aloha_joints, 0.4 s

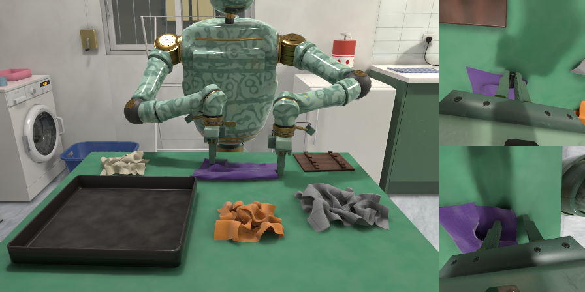R joints 58 19 -71 113 106 -136 43, 374 -45 24, -1 -1 -100, -100 -1 1, 46. L joints 77 42 -86 106 103 -100 3, 460 182 20, 0 -2 -100, 100 -4 0, 12. Torso joints 283. Base. Camera 1461 57 479, -93 -7 -36, -7 100 -1
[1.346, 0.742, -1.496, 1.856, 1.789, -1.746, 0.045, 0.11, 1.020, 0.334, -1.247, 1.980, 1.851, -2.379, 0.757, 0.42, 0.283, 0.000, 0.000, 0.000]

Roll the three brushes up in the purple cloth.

[1.346, 0.742, -1.496, 1.855, 1.789, -1.745, 0.044, 0.04, 0.985, 0.331, -1.240, 1.963, 1.799, -2.363, 0.718, 0.42, 0.283, 0.000, 0.000, 0.000]
